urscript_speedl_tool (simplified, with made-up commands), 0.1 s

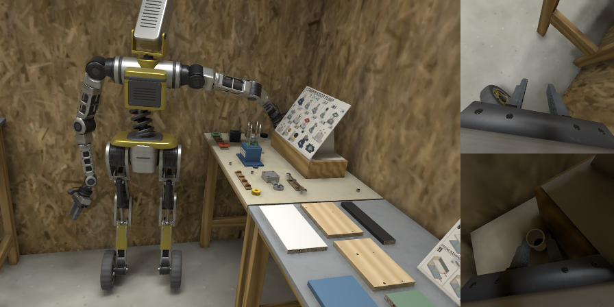R 427 608 1927, 70 71 -5, -7 0 -100, 30. L -705 1028 1525, -36 89 -28, -67 -4 74, 40. Base. Camera 1448, 4 36 93, 99 -11 0

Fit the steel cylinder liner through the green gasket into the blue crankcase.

right: speedl(in_tool([-0.034, 0.004, -0.084, 0.00, 0.00, 0.00]), a=5)
right: rq_move(255)
left: speedl(in_tool([0.000, 0.000, 0.000, 0.00, 0.00, 0.00]), a=5)
left: rq_move(163)
set_base([0.000, 0.000, 0.00])
